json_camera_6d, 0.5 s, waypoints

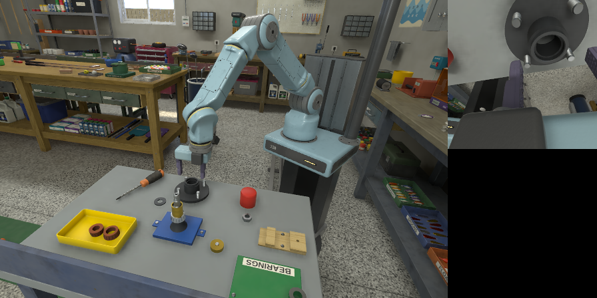R -73 81 755, -4 89 45, -97 -14 19, 66. Camera 505, 3 -89 -46
{"arm": {"position": [-0.073, 0.081, 0.755], "rotation": [-0.231, 0.435, -0.870, -0.972, -0.136, 0.191], "gripper": 0.066}}

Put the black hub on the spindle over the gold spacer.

{"arm": {"position": [-0.077, 0.118, 0.776], "rotation": [-0.227, 0.436, -0.871, -0.973, -0.137, 0.184], "gripper": 0.066}}
